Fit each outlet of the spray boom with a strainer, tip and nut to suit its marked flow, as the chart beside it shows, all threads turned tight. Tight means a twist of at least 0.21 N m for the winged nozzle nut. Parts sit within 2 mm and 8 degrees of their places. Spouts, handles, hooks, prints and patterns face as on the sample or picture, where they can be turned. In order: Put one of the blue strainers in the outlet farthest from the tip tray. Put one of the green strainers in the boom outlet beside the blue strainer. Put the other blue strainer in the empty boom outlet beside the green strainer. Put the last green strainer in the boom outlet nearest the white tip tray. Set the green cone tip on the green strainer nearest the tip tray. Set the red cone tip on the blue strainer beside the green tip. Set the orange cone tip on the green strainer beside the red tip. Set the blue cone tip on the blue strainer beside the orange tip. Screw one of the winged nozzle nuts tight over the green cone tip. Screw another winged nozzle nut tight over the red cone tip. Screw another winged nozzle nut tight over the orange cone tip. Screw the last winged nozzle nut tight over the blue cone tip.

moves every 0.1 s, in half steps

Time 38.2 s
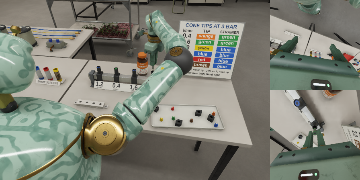C542 R519628441500600500554500584015e531578371 L378579378500600500400500506110e313550364

R501526498
R501526498
R500524500
R498522499
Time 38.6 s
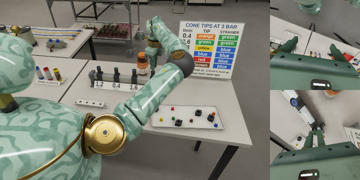C542 R519633441500600500554500584015e533581370 L378579378500600500400500506110e313550364

R498520499
R498518499
R499516497
R499514497
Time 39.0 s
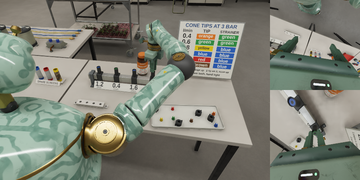C542 R519637441500600500554500584015e534583370 L378579378500600500400500506110e313550364

R500508500
hold
hold
hold
R499500497500500500511
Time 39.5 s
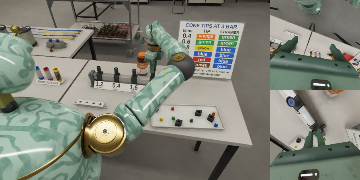C542 R519638441500600500554500584015e534583370 L378579378500600500400500506110e313550364

hold
hold
R500498500
hold
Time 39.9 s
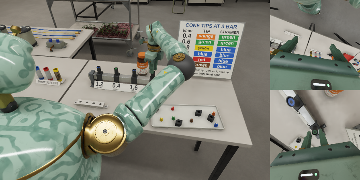C542 R519638441500600500554500584026e534584370 L378579378500600500400500506110e313550364

hold
hold
R499490497
R499482497
R502474494
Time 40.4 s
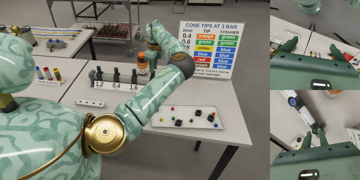C542 R519636441500600500554500584026e534583370 L378579378500600500400500506110e313550364

R507472483
R516484453
R527498422500500500497
R537512397
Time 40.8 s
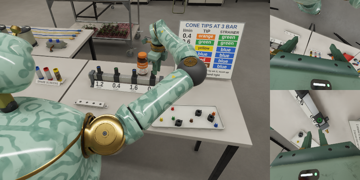C542 R523634429500600501554499584023e540582361 L378579378500600500400500506110e313550364

R542520386
R543526381
R540528382
R540534382
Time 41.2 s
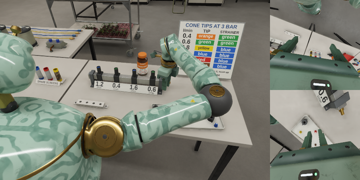C542 R531638408500600501554499584023e552591338 L378579378500600500400500506110e313550364

R540540386
R534548402
R527554422
R517556451
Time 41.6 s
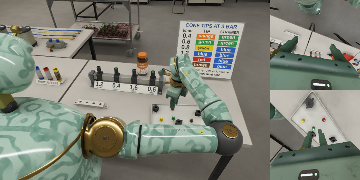C542 R538650386500600501554499584023e555606318 L379579378500600500400500506110e313550364

R509552477
R503540492
R501524498
R500510500
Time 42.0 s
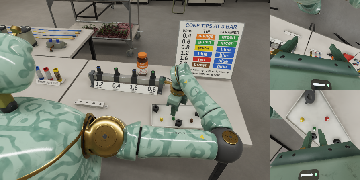C542 R539657384500600501554500584023e555609314 L378579378500600500400500506110e313550364

hold
R500500500
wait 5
R499508497498500499500
R498518496
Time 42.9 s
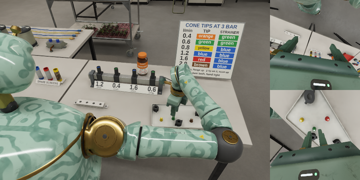C542 R539658384500600500554500584023e555609314 L378579378500600500400500506110e313550364

R498528496
R499534494
R499528497
R501518498500500500497
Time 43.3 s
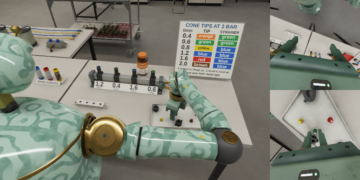C542 R539664384500600500554500584023e555610314 L379579378500600500400500506110e313550364

R500508500
R498504499
R498500499500502500497
hold
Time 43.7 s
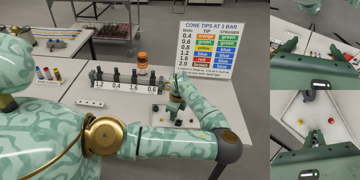C542 R539666384500600499554500584017e555610314 L378579378500600500400500506110e313550364

R500498500500500500497
hold
R500500500500500500497
hold
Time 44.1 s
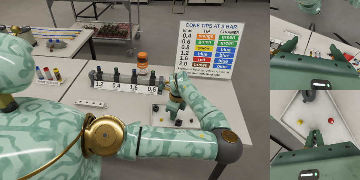C542 R539666384500600499554500584011e555610314 L378579378500600500400500506110e313550364

R501500498500500500497
hold
hold
R498476499
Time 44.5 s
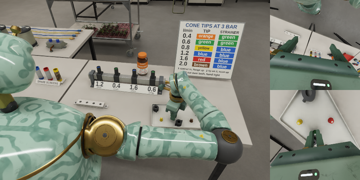C542 R539666384500600499554500584010e555610314 L378579378500600500400500506110e313550364

R498452499
R498438499
R497432505
R491422528500498500500
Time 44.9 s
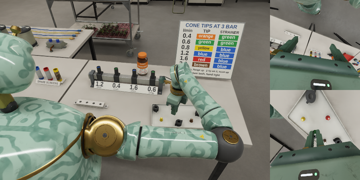C542 R539654384500600500554500584010e555608315 L378579378500600500400500506110e313550364

R481418555
R470428582500500500500
R463440599
R462452608
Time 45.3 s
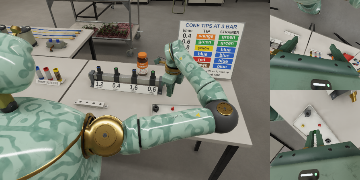C542 R533638400500600499554501584010e554596332 L378579378500600500400499506110e313550364

R460460611e463438606
R460466611
R463468610
R466474603
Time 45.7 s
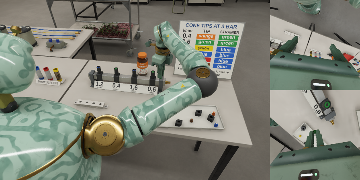C542 R525631423500600499554501584010e544584355 L378579378500600500400499506110e313550364

R469480590
R474486572503500499500
R481494555
R490504532
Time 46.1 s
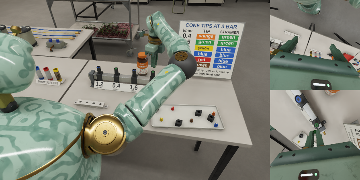C542 R519628440500600499554501584010e533581370 L378579378500600500400500506110e313550364

R498510513
hold
R501502498
hold
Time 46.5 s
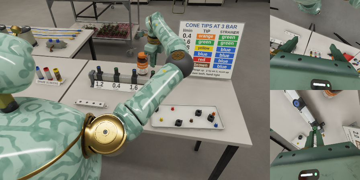C542 R519629441500600500554500584010e532582371 L379579378500600500400500506110e313550364

hold
hold
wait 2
R501512498
R501524498
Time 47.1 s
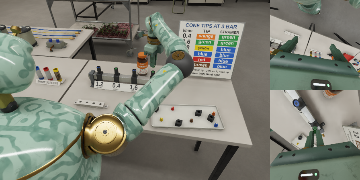C542 R519630441500600500554500584010e533582371 L378579378500600500400500506110e313550364

R501532498
R501532498
R501528498
R500518500
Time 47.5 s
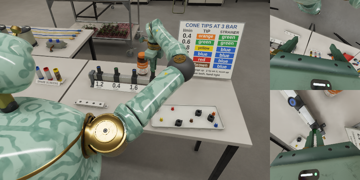C542 R519637441500600500554500584010e534585371 L378579378500600500400500506110e313550364

hold
R501504498
hold
hold
R500502500500500500512
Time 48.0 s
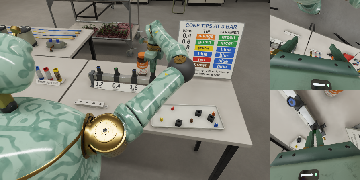C542 R519638441500600500554500584010e534586371 L378579378500600500400500506110e313550364

hold
hold
hold
hold
R501498498
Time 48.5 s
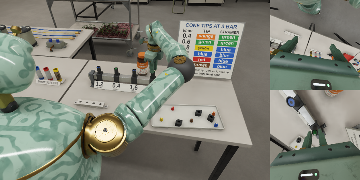C542 R519638441500600500554500584022e534586371 L378579378500600500400500506110e313550364

hold
hold
hold
R498480499
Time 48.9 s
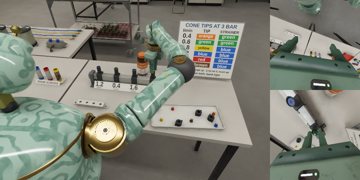C542 R519638441500600500554500584022e534586371 L378579378500600500400500506110e313550364

R499464497
R506460487
R516470470500504500500
R532488439500514500500
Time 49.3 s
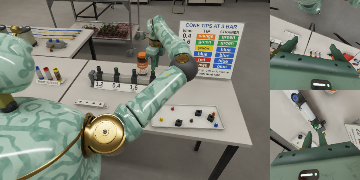C542 R521631437500600500556500583022e535583368 L378579378500600500400500506110e313550364

R545508414500524500500
R553522398500530500500
R555532392497534501500
R555540392497534501500
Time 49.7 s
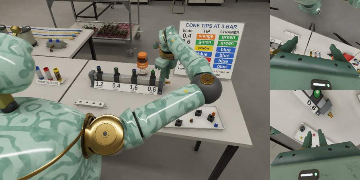C542 R532636416500600500573499568022e548588349 L379579378500600500400500506110e313550364

R552550400497534501500
R542562417500532500500
R531570441500526500500
R517566468497518501500
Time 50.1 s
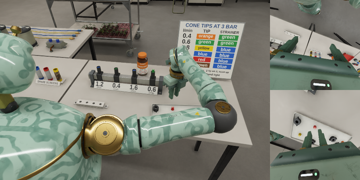C542 R541649400500600501586499552022e555599331 L379579378500600500400500506110e313550364

R505558489497510501500
R499542497
R500524500
R500510500
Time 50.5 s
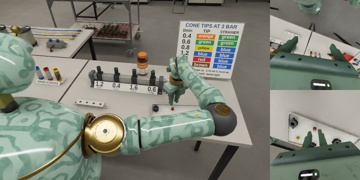C542 R541657400500600500587500549022e555601329 L378579378500600500400500506110e313550364

hold
hold
hold
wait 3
R499508497
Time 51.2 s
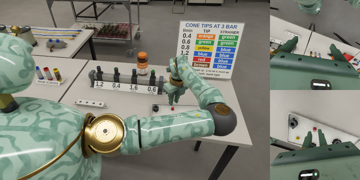C542 R541657400500600500587500549022e555601329 L378579378500600500400500506110e313550364

R499518494
R500528493
R501534496
R499530497501502498500
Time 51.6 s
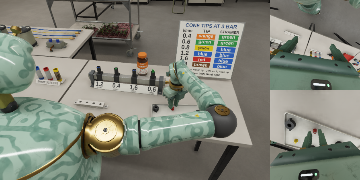C542 R541664399500600500587500549022e555602329 L378579378500600500400500506110e313550364

R501518498501502498497
R501508498500500500500
R500504500
R498502499500500500497
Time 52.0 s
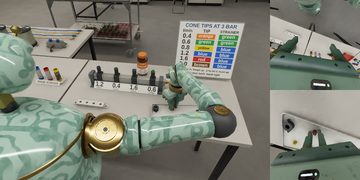C542 R541666399500600500587500549016e555602329 L378579378500600500400500506110e313550364

hold
R500498500500500500497
R500498500
R500498500500500500497
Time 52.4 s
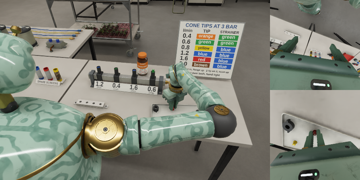C542 R541665399500600500587500549011e555602329 L378579378500600500400500506110e313550364

hold
R500500500500500500497
hold
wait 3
R499500497
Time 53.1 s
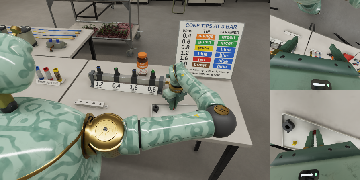C542 R541665399500600500587500549010e555602329 L378579378500600500400500506110e313550364

hold
hold
hold
R500478500
R498454499
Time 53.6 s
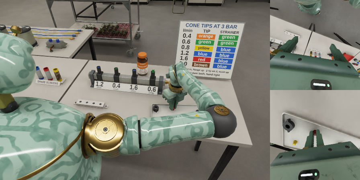C542 R541664399500600500587500549010e555602329 L379579378500600500400500506110e313550364

R498434499500498500500
R496426502500496500500
R479414520500488500500e496472527
R457406541500480500500e488454553 Le499498502
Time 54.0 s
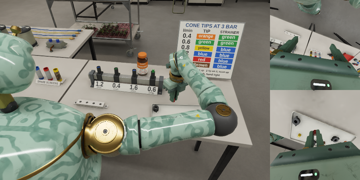C542 R539649400500600500585500552010e555599330 L379579378499600500400499506110e313550364

R437418563500476500500e478444577
R421438579500474500500
R413456588500474500500
R409466590500474500500
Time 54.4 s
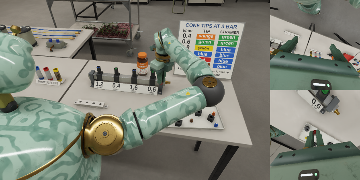C542 R524634416500600500574500567010e548588349 L378579378500600500400499506110e313550364

R408472592500474500500
R408474592502474501500
R414478586502476501500
R425484577502478501500
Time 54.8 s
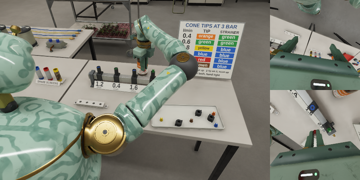C542 R504629436500600499560500580010e533581370 L378579378500600500400499506110e313550364

R440490563502486501500
R453496547503494499500
R472506530503498499500
R489512512
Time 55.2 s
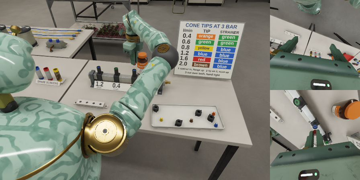C542 R494628446501600500554500584010e521580380 L378579378500600500400500506110e313550364

R498510503
hold
hold
hold
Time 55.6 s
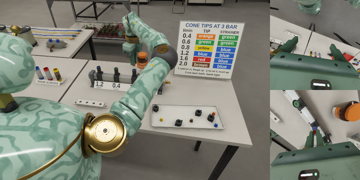C542 R493629447501600500554500584010e521580380 L378579378500600500400500506110e313550364

hold
hold
hold
R502510497
R502522497
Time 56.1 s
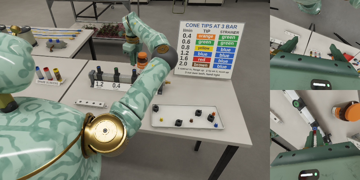C542 R494629447500600500554500584010e522581380 L378579378500600500400500506110e313550364

R502530497
R501532498
R501526498
R498518499
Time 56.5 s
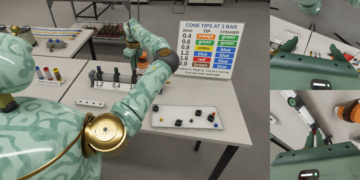C542 R494637446500600500554500584010e523584380 L378579378500600500400500506110e313550364

hold
R501504498
hold
hold
R501500498500500500512
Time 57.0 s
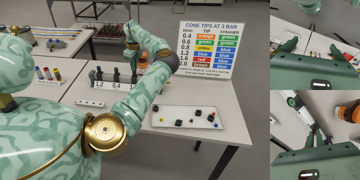C542 R494637446500600500554500584010e523585380 L378579378500600500400500506110e313550364

hold
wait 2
R500498500
hold
hold
